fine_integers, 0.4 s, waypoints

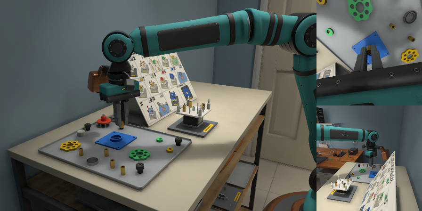R 584 577 88, 0 0 -100, 17 99 0, 11. Base. Camera -6 1088 399, 62 -72 -32, -76 -65 0
58448,57745,8810,-2647,-31302,-47,1088,0,0,0

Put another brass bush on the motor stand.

52030,42809,14205,-2637,-31298,19,42,0,5,1
